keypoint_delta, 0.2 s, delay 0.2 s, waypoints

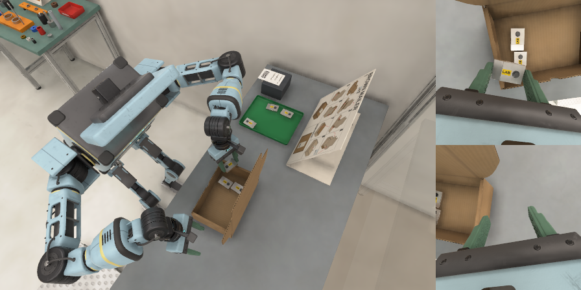R -131 917 179, 48 88 -5, -13 1 -99, 70. L -21 927 468, 16 97 -19, -77 1 -63, 55. Base. Camera 1864, -6 86 51, 100 7 0

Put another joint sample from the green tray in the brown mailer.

R500500500 L474501465522499502492500505 B499500500
